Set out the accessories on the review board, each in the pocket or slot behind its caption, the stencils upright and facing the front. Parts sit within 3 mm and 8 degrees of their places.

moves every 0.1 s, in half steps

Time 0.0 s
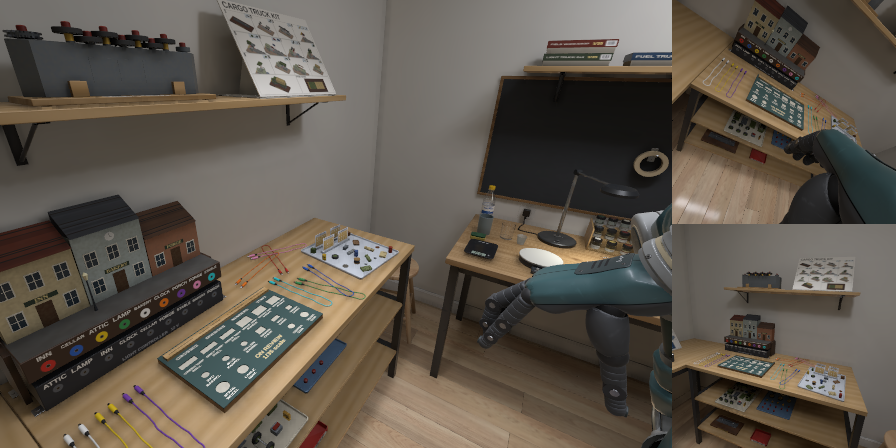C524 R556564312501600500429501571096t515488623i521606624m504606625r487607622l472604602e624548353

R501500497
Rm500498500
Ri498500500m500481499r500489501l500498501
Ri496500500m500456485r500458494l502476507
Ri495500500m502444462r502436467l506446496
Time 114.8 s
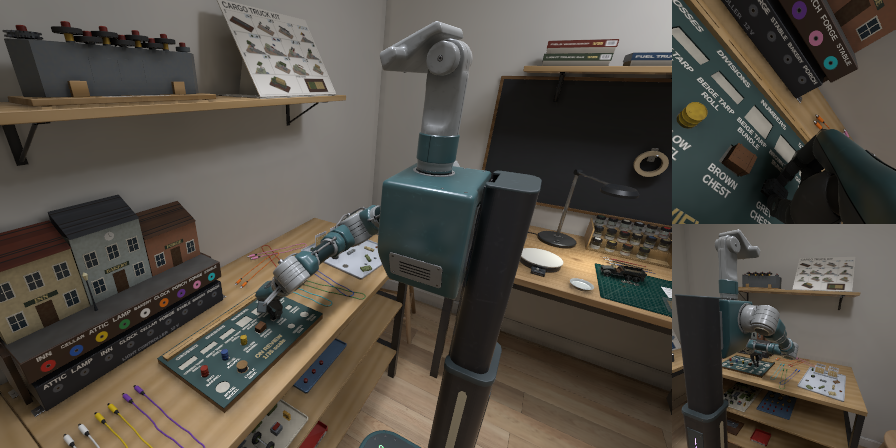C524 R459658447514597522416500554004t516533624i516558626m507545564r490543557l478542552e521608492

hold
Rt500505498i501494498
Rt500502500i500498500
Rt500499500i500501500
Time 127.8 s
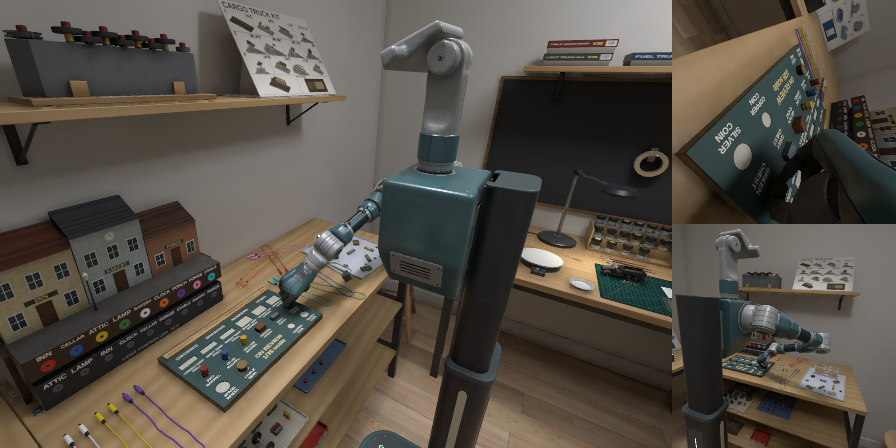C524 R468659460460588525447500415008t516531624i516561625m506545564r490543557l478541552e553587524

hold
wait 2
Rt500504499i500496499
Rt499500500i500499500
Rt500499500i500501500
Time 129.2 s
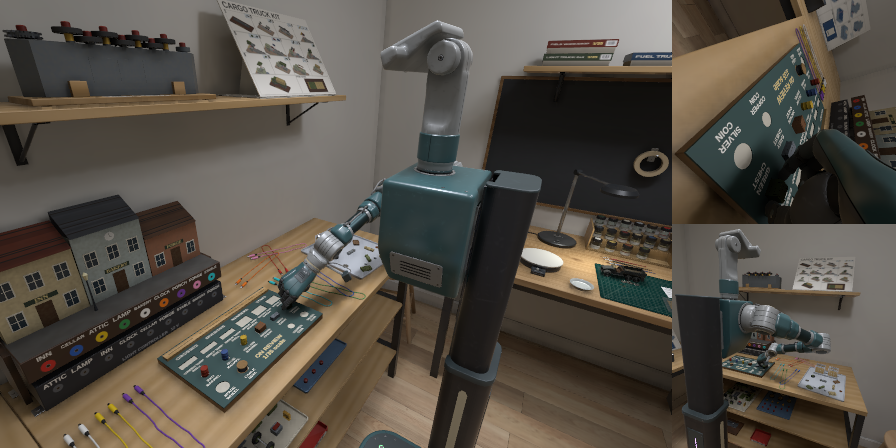C524 R467659460459588525447500415015t516526624i516567626m506545567r490542560l478541555e553587524

Rr500500502l500500503
Rm500499504r500500502
Rm500500502l500500502
Rm500500502r500500502
R501498497
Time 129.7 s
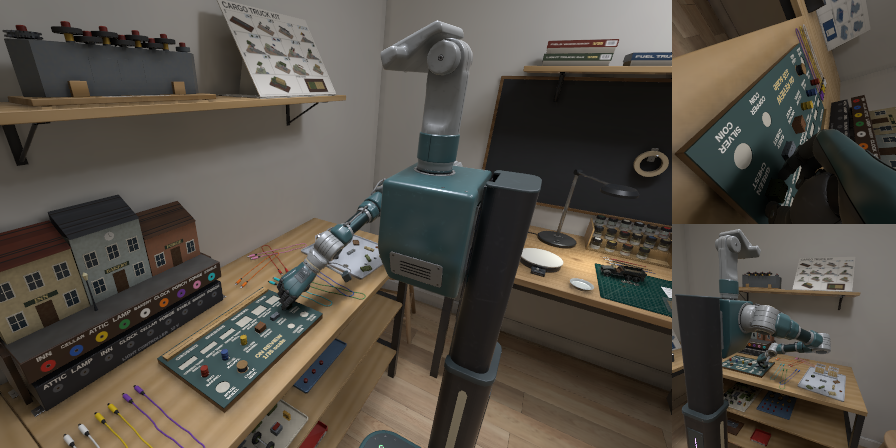C524 R467659460459588525447500415014t515526624i516567626m506543573r490542562l478540558e553587524

R501488497r499500502l501500501
R499478496500502500500r499500502
R495466491496510500500
R493462486489518500500t500498500i499502500l500499501
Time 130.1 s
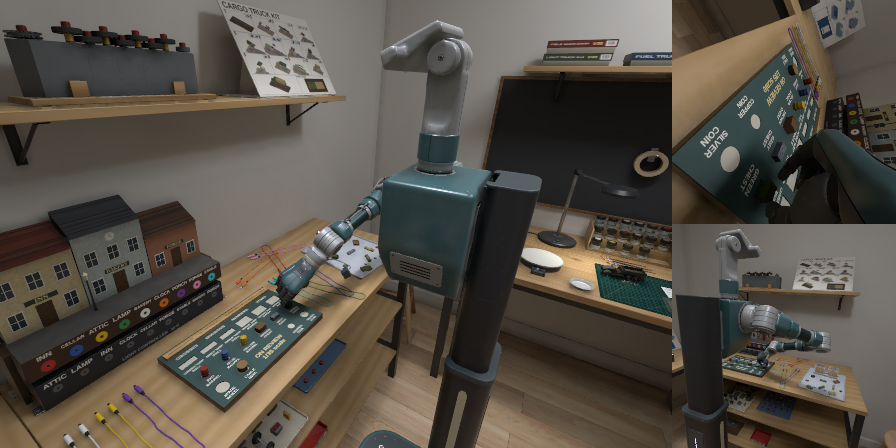C524 R467654460461589525444498417014t515526624i516567626m506543574r490542564l479540558e553586525

R490464480485526499500r500499501
R488472479482532498500
R487480475480536499500
R485486476480536499500r500499501e496536482
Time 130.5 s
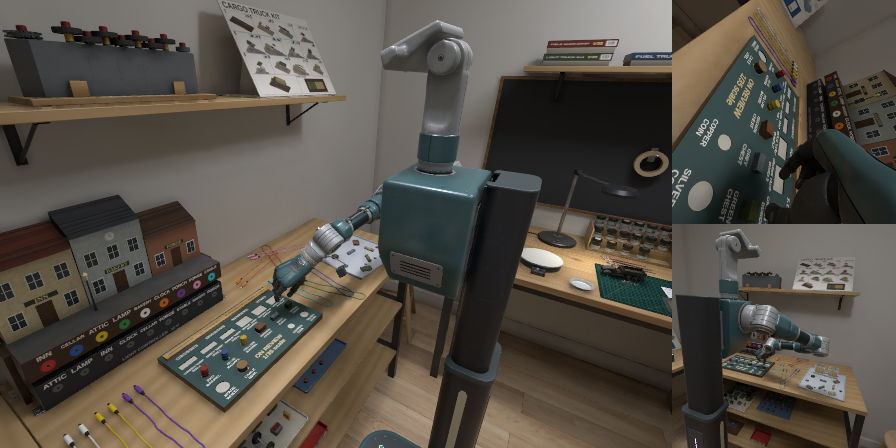C524 R465649456467592521427489433017t515524624i515569626m506543574r490541565l478539559e554591523

R485490476482536498500
R485492478482536498500
R485494476484536497500
R485496478484538497500
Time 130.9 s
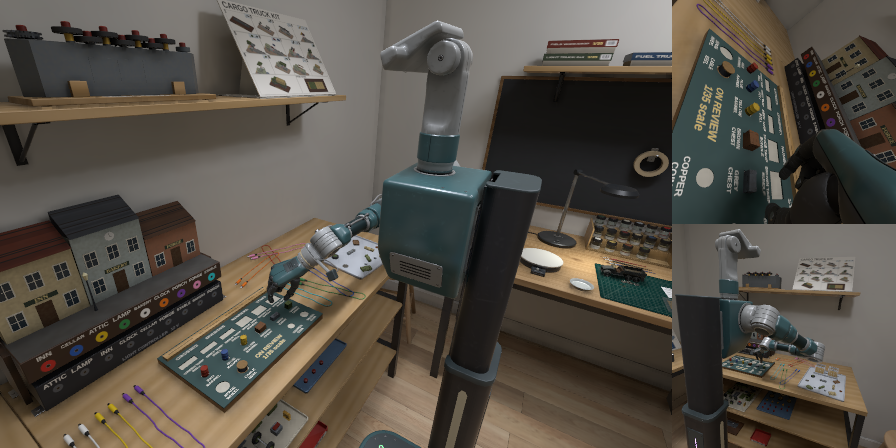C524 R462648451473595517412483455017t515525624i515569626m506543574r490540566l478539559e552599518

R485496476485538495500
R487498475485538495500
R485498476486536497500
R485500478488538496500e473532463
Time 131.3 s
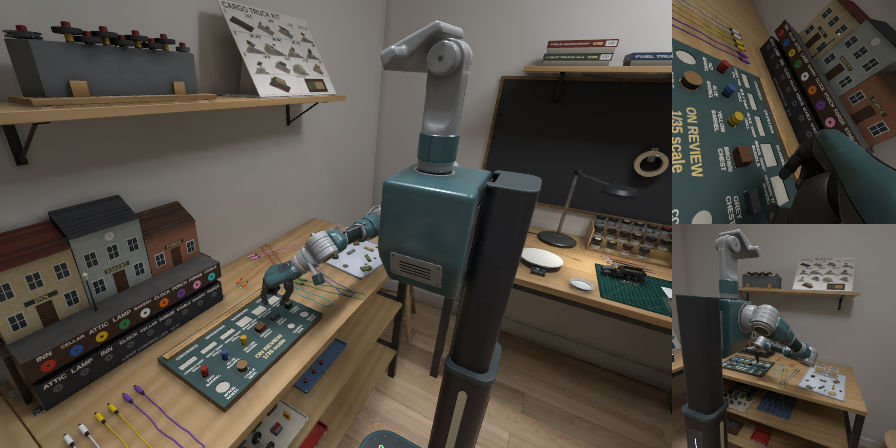C524 R459648447480597512403483482017t515525624i515569626m506543574r490540566l478539559e547608510

R485500478487538494500e468530461
R485500476489538493500e467530457
R485500476489538493500e467530452
R485498476489538493500
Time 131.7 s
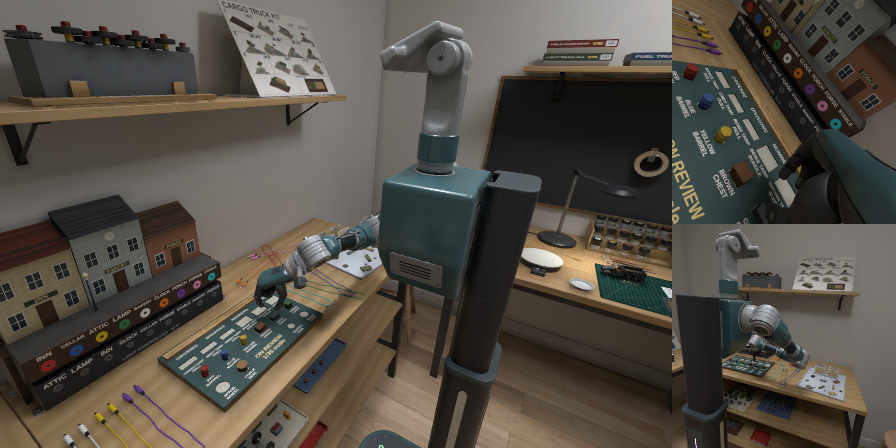C524 R456648443488599508401487510017t515525624i515569626m506543574r490540566l478539559e541614502

R487500475491538493500
R485500478493538492500
R487502477493538492500
R485502478493538492500
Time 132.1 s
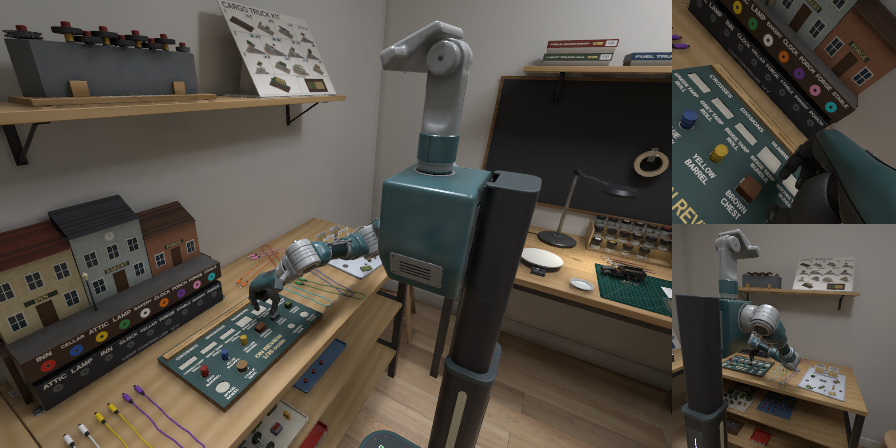C524 R454648438495600504407494536017t515525624i515569626m506543574r490540566l478539559e534619491

R488504479493534492500
R489506481495528493500
R493514486498520494500e481506473
R495520491499514496500
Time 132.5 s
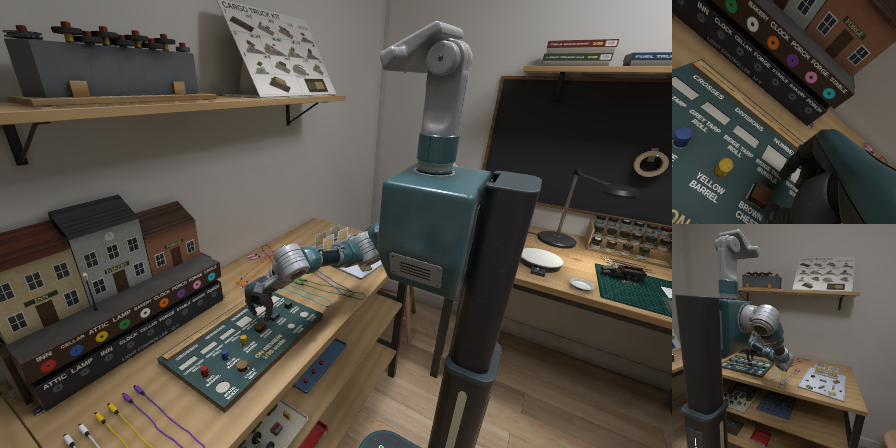C524 R452650435500600501415500552017t515525624i515569626m506543574r490540566l478539559e529621482

R499522496499508498500
R499518496
R500510496
R501504497
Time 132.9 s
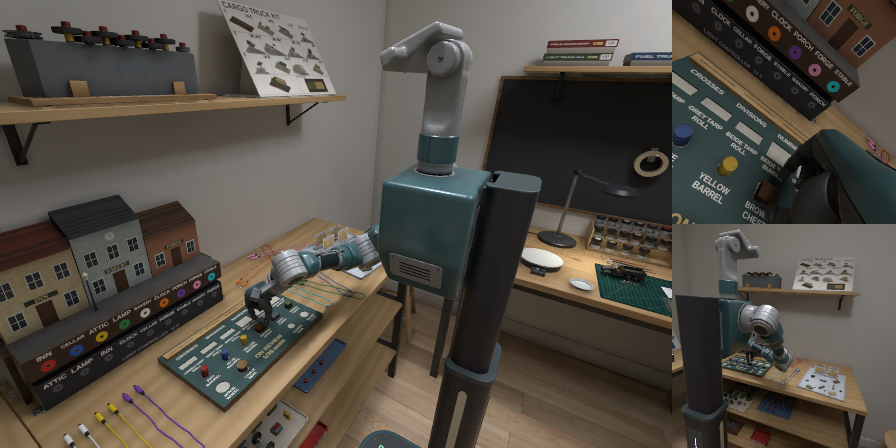C524 R452653435501600500416500554017t515525624i515569626m506543574r490540566l478539559e529622481

hold
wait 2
R501506497
R501514497
R502522499
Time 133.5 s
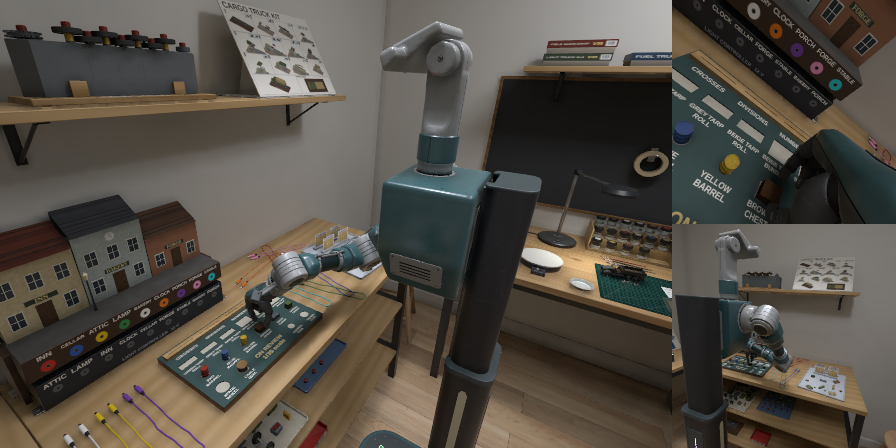C524 R452655435501600500416500554017t515525624i515569626m506543574r490540566l478539559e530623481

R500524500
R499520498
R499514498
hold
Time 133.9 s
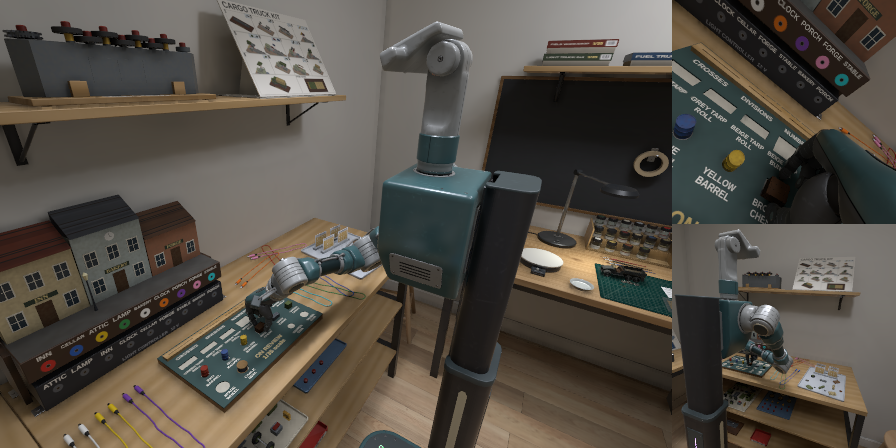C524 R451659435501600500416500554017t515525624i515569626m506543574r490540566l478539559e531624480

hold
hold
Rt500505500i500493500
hold
Rt500505500i501493500
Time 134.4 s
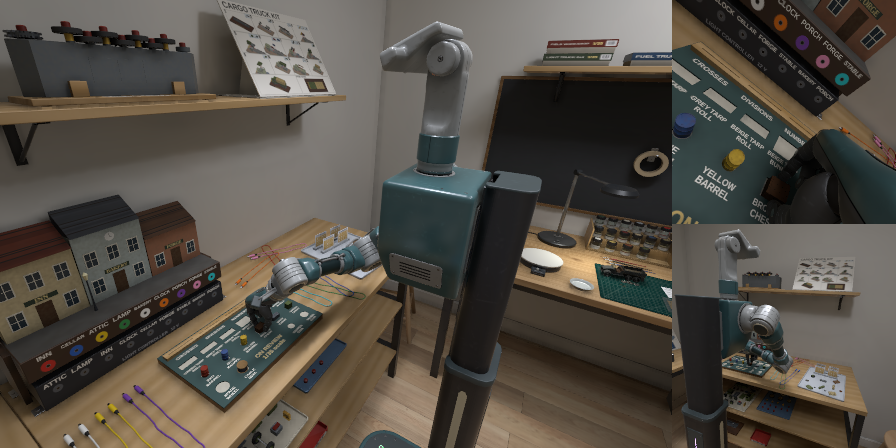C524 R451659435501600500416500554010t515528624i515564626m506543574r490540566l478539559e531624480

Rt500505500i501492500
R501500497t500501500i500497499
Rt501505499i501493498m500500499r500500499
Rt501508497i502491496m500500497r500500497l501500497
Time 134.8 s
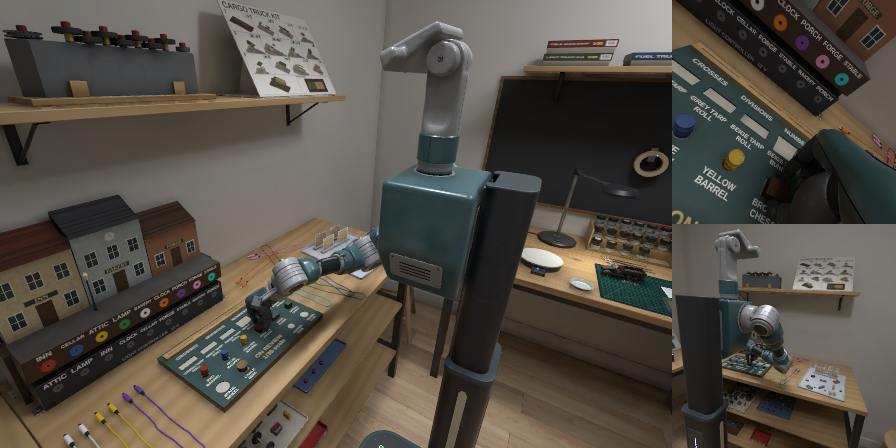C524 R451659435501600500416500554009t515529625i515561626m506544573r490540566l478539559e531624480

hold
R500500496t500510497i501491497m500500497r500500497
R500500494i501491498m500500497r500500497l501501498
Rm500500497l501501498
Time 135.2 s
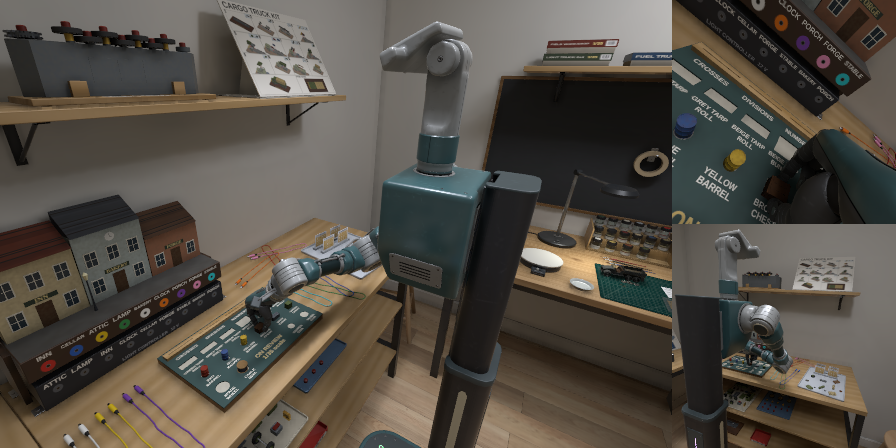C524 R451659435501600500416500554008t515530624i516561626m506544570r490540562l479540556e531624480

Rt501509498m500500497r500500497l501501498
Rt500504499i500495498m500500499r500500499
Rt500499500i500500499m500500502r500500501l500499501
Ri500501500m500500502
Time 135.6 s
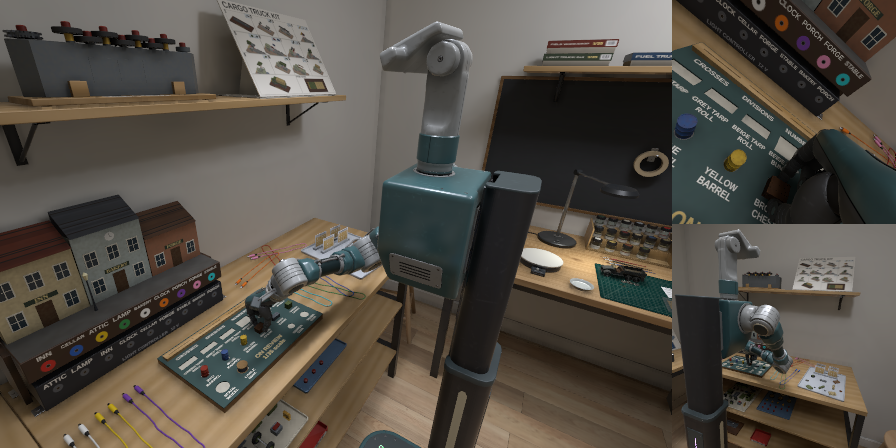C524 R451659434501600500416500554009t515529624i515562625m506544569r490540561l479540555e531624480

R499500498t500498500i500502500
Rt500498500i500502500l500500501
Rt500497500i500503500
hold
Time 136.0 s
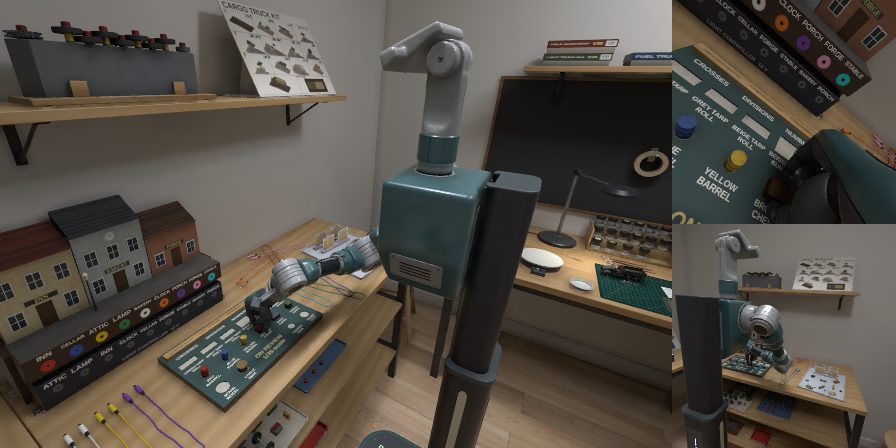C524 R451659435501600500416500554013t515526624i516564626m506544570r490540562l478540556e531624480

Rt501500500
Rt500501500
R501500497i499501500
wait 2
R501492497
R501482497
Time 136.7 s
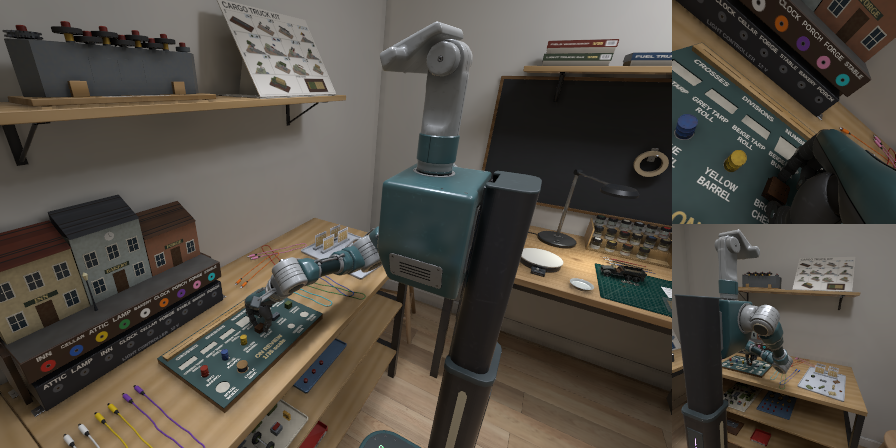C524 R451658434501600500416500554013t515527624i515566626m506544570r490540562l478540556e531624480

R499470498i500502500m500500502r500500501l500500501
R499466498r500500502l500500502
R501470497m500500502e489488506
R501480497m500500502r500500502
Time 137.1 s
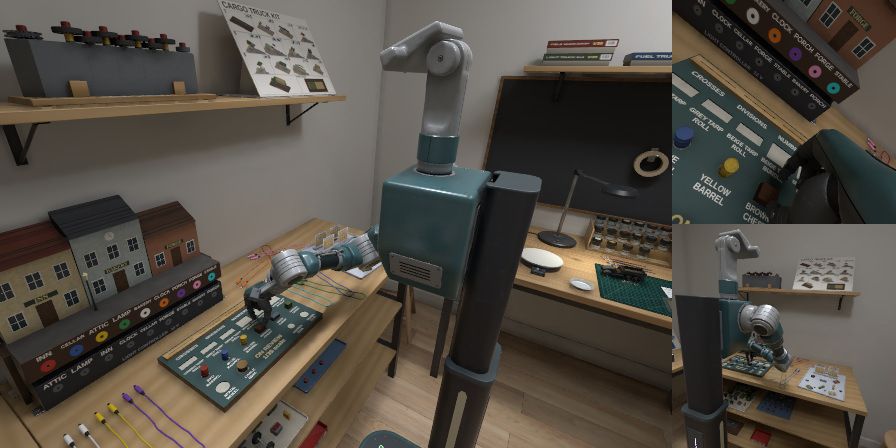C524 R451652434501600500416500554014t515527624i515567626m507544572r490540564l478540558e529622480

R502490499r500500502l501500501
Rm500500502
Rl501500501
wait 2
Rt500498500i500501500
Rt500491502i499511502
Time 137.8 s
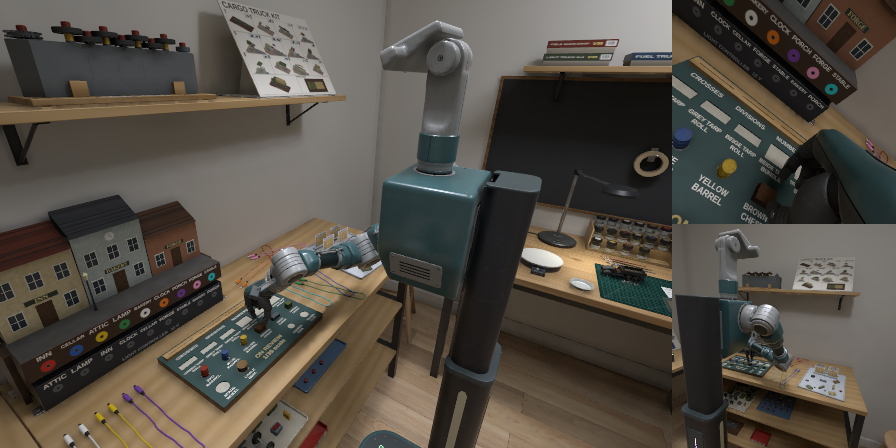C524 R451652435501600500416500554015t515527624i515568626m507544574r490540566l479540559e529622481

Rt500477502i499524501
Rt500468500i500533498
Rt500470497i501527496
hold
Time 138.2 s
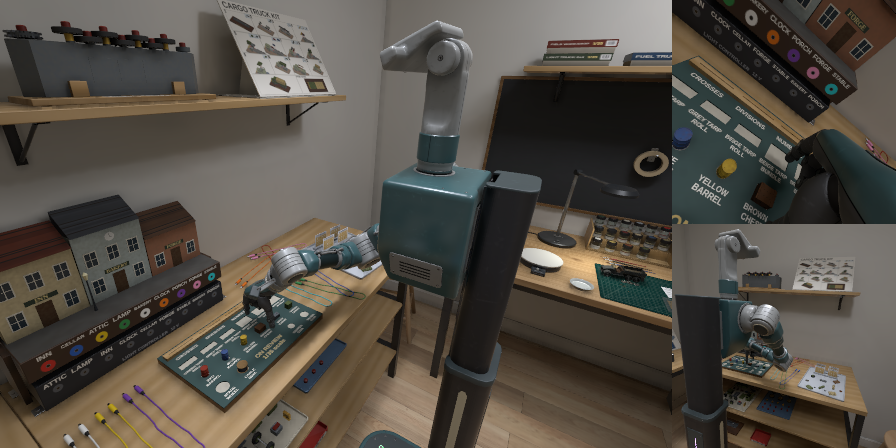C524 R451652435501600500416500554060t515497625i515600625m507544574r490540566l479540559e529622481

hold
hold
hold
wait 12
R502490499
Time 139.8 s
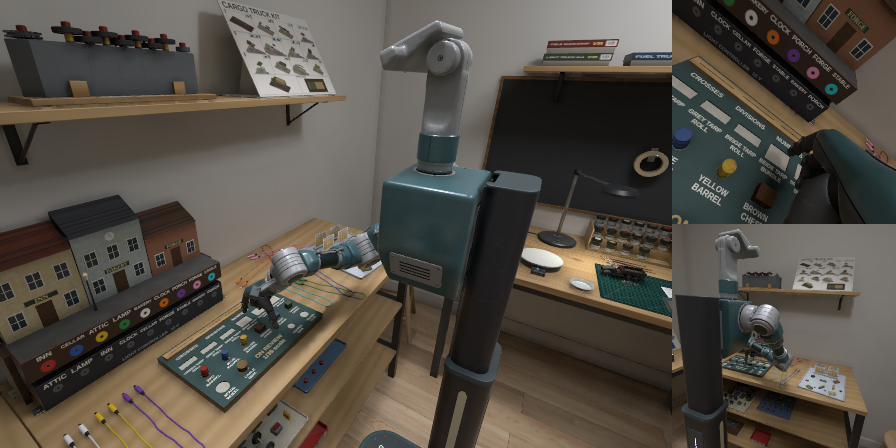C524 R451652435501600500416500554072t515488623i515605624m507544574r490540566l479540559e529622481

R504482505t500508502i500491502
R513480525t500513502i500486502
R528486547t501515500i500483497
R544494573500502500500t500512496i500487492
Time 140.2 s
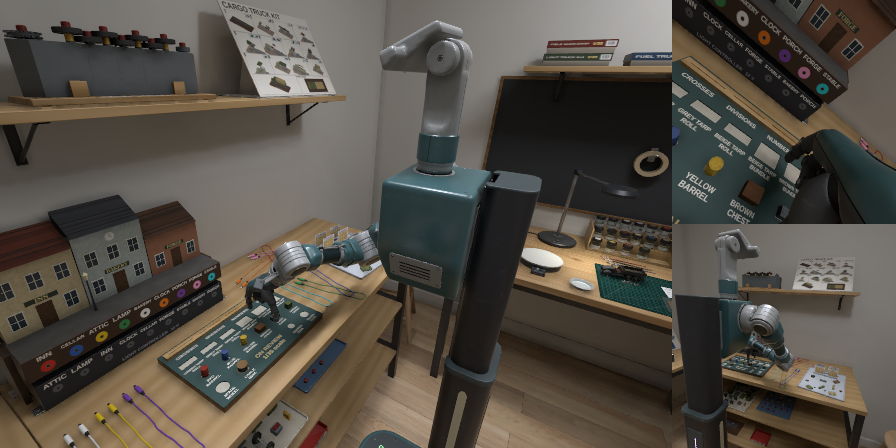C524 R454648439501600500416500554053t515500625i515591625m507544574r490540566l479540559e531621485

R552500588t500509491i500489485e569494572
R555506597500504500500t500511484i501490486e580488577
R555506597t501509486i501490490e583482576
R557506596500502500500t501512490i501490496e590476569
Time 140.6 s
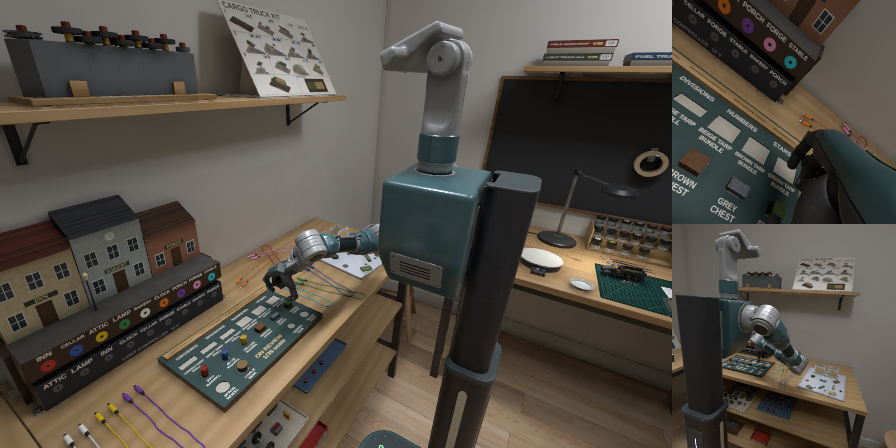C524 R464649458500600500417500556032t516514611i516577609m507544574r490540566l479540559e547619499

R557504596500502500500t501511496i501491499e593470566
R557504596500504500500t501510499i501495500e595462561
R555506597t500502499i500496500e594456557
R555506597t500499500i500498500
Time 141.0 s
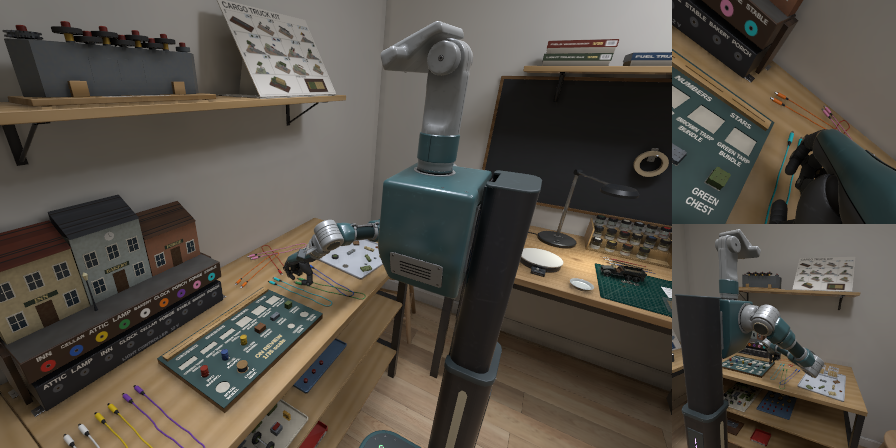C524 R476650478500600500418500557017t517524607i517568608m507544574r490540566l479540559e566612511

R556504599500502500500t500499500
R557504596500504500500t500503500
R557504596t500500499i500499500
R555506597t500503499i500497499m500500499r500501499l500500499
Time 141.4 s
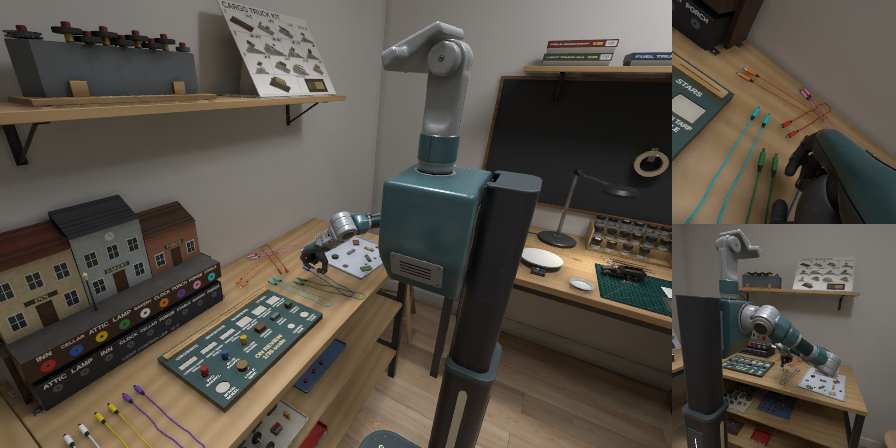C524 R487652498500600500419500559016t517525606i517567608m507544574r490540566l479540559e584601519

R556504599502502499500t501500500i500499500m499500500r500500501l500499501
R556504599502504499500t500503500i500498499m500500499r500501500l500499500
R557504596i500502500m500500501r500500501l500500501
R555506597500504500500t500501500
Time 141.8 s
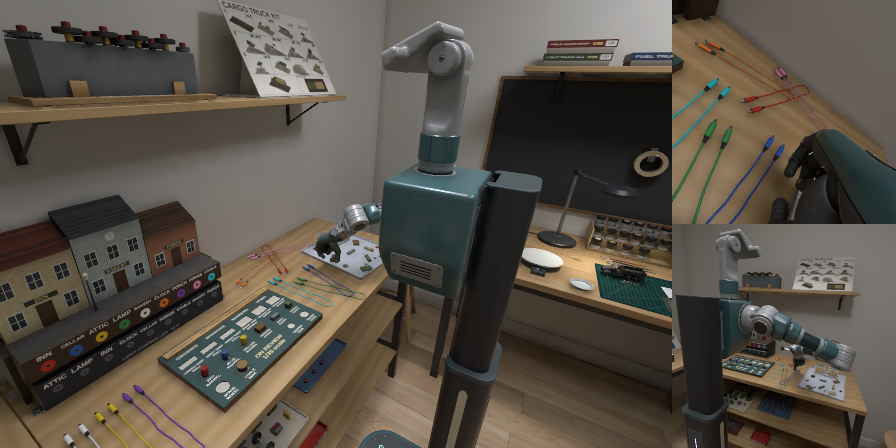C524 R499653519500600501420500560013t517527606i518565607m506544573r490540566l479539559e599586522

R555506597
R555504597
R557504596500502500500
R556504594
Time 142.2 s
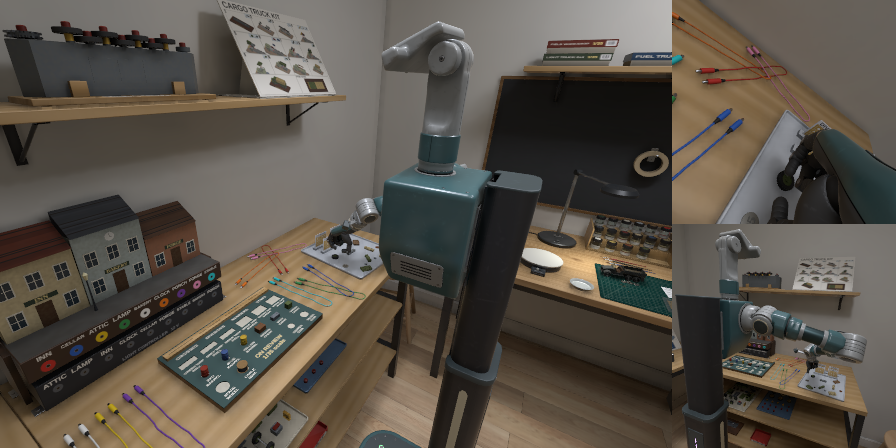C524 R510654538500600500421500561014t517527606i518567607m506544574r490540566l479539560e607573523

R553504591500504500500
R547504581
R540508568
R527518545
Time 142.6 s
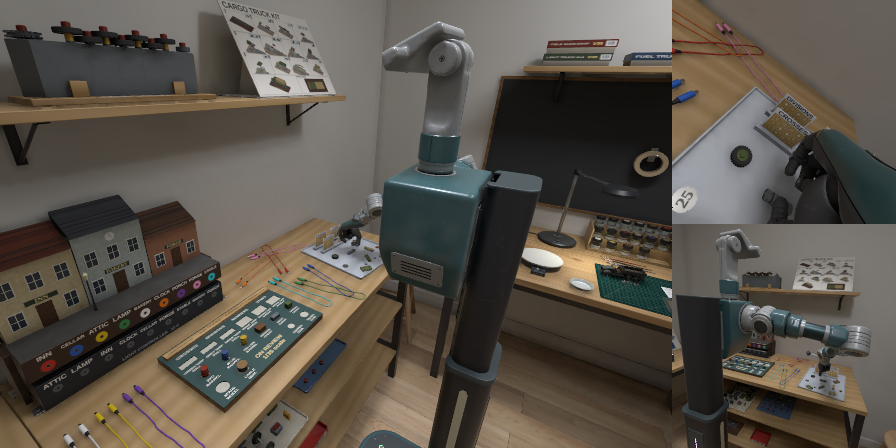C524 R520656555500600500422500562014t517527606i518567607m506544574r490540566l479539560e610567522

R516526526
R507526506
R502518499
R500510496
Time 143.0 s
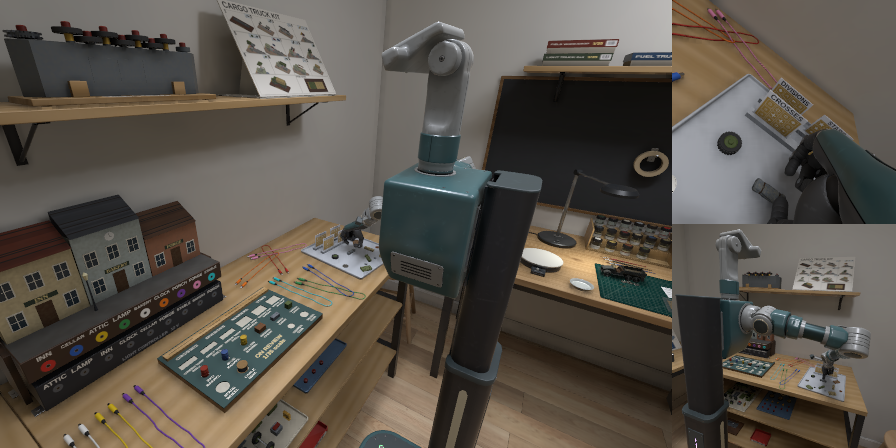C524 R522660559500600500422500562014t517527606i518567607m506544574r490540566l479539560e610569522

hold
hold
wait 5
R500496496
hold
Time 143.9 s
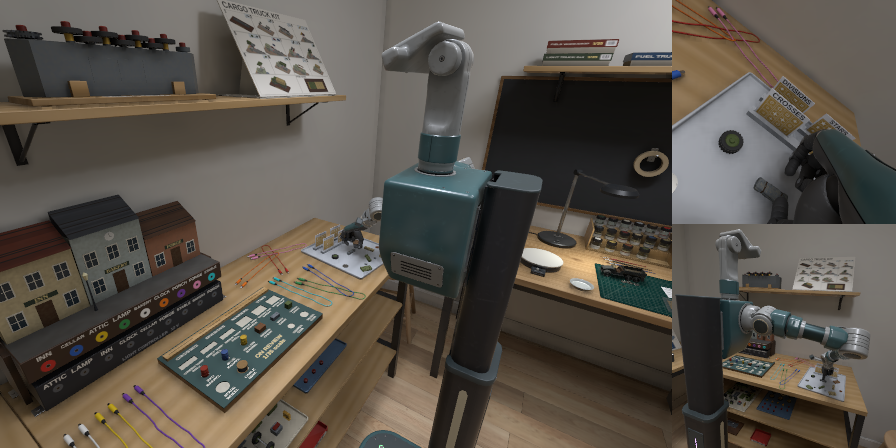C524 R522661559500600500422500562014t517527606i518567607m506544574r490540566l479539560e610569522

hold
hold
R499508498
R501518497503502501500
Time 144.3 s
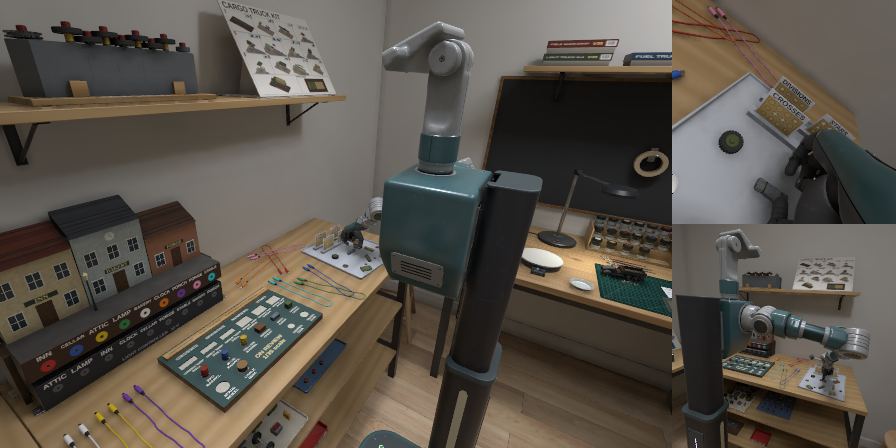C524 R522662559500600500422500562014t517527606i518567607m506544574r490540566l479539560e610569522

R501530497
R501532497
R501526497
R501518497e491506503
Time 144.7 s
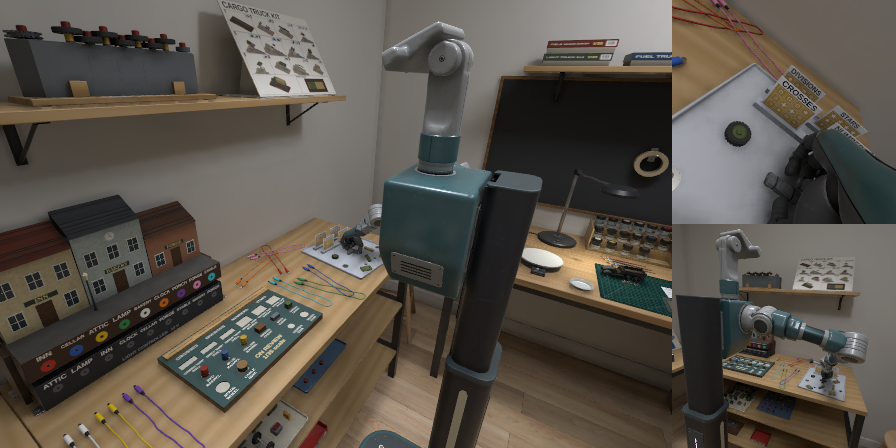C524 R522668559500600501422499563014t517527606i518567607m506544574r490540566l479539560e608574522

Re494502502
hold
hold
R500500496t500502500i500498500
Rt500505500i500496500
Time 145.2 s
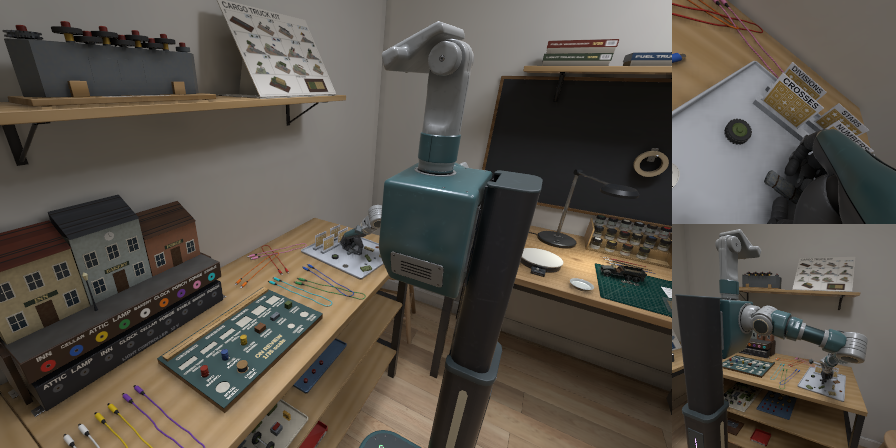C524 R522669559500600501422499563014t517527606i518567607m506544574r490540566l479539560e608574522

hold
Ri500496500
Ri500496500
Rt500501500i500496500
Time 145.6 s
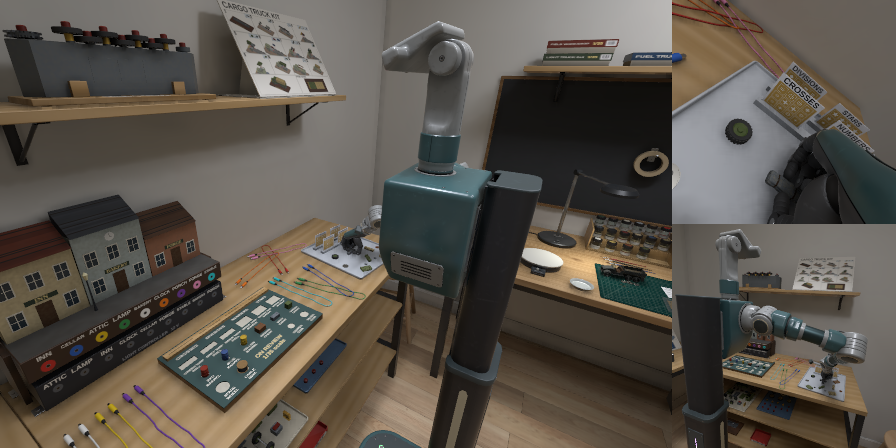C524 R522669559500600501422499563007t517532606i518562607m506544574r490540566l479539560e608574522

Rt500502500i500495500
Rt500503500i500495500
Rt500499500i500499500
Rt501501498i501498498m500500498r500500499l500500499
Rt501503498i501497498m500500497r500500497l501500497
